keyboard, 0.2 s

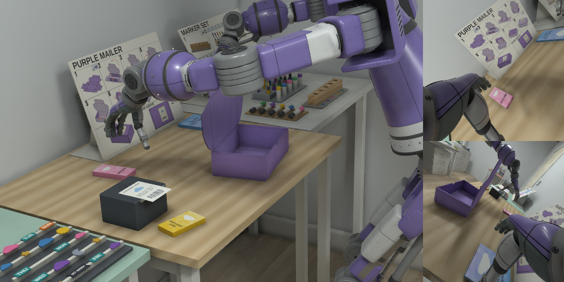R 5 650 2145, -4 100 -8, -48 -9 -87, 96, tips 15 -18 120, 21 110 122, 4 111 123, -13 113 118. L -240 641 1711, 1 100 0, 62 0 -78, 96, tips 15 23 117, 21 -116 118, 4 -118 118, -13 -118 115. Base. Camera 1548, -2 36 93, 100 5 0

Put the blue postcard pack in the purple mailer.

R> a23 f6 w5 i1 thumb 0 -5 -2 index 0 7 -2 middle 0 4 -1 L> a18 f4 w23 q8 thumb 0 7 -3 index 0 -6 -2 middle 0 -2 -1
